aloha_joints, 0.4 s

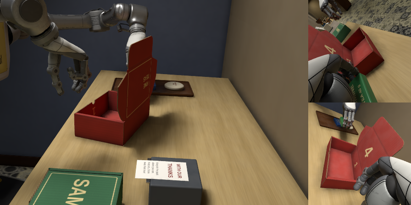R joints 72 77 -48 118 104 -65 0, 592 -227 192, 0 0 -100, 51 86 0, 29, tips 15 28 134, 26 73 135, 7 73 135, -11 43 72. L joints 59 74 -40 115 104 -66 -35, 610 254 128, 21 3 -98, -12 99 0, 91, tips 10 3 134, 25 -104 136, 6 -105 136, -11 -104 131. Torso joints 548. Base. Camera 1029 -963 473, -25 90 -35, 96 29 6
[1.025, 1.285, -0.703, 2.004, 1.816, -1.158, -0.607, 0.88, 0.010, 0.003, 0.134, 0.025, -0.104, 0.136, 0.006, -0.105, 0.136, -0.011, -0.104, 0.131, 1.249, 1.349, -0.840, 2.060, 1.813, -1.137, -0.006, 0.28, 0.015, 0.028, 0.134, 0.026, 0.073, 0.135, 0.007, 0.073, 0.135, -0.011, 0.043, 0.072, 0.548, 0.000, 0.000, 0.000]

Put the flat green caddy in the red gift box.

[1.160, 1.065, -0.795, 1.888, 1.760, -1.197, -0.619, 0.73, 0.010, -0.010, 0.135, 0.025, -0.097, 0.137, 0.006, -0.101, 0.136, -0.011, -0.103, 0.131, 1.248, 1.350, -0.839, 2.062, 1.815, -1.136, -0.006, 0.28, 0.015, 0.028, 0.134, 0.026, 0.073, 0.135, 0.007, 0.073, 0.135, -0.011, 0.043, 0.072, 0.548, 0.000, 0.000, 0.000]
